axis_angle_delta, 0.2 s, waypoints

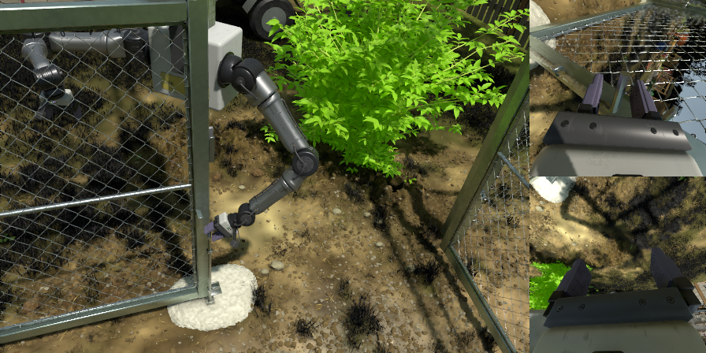R 366 -339 1044, -22 -9 -97, 37 -93 0, 94. L 271 213 600, 43 -70 -58, 30 -49 82, 45. Camera 1358 825 1965, -72 -27 -64, -41 91 7

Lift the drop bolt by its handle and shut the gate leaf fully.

right position: 0.0 0.0 0.0; rotation: 0.02 0.20 -0.98 0.1
left position: -1.5 3.2 2.3; gripper: 8.5
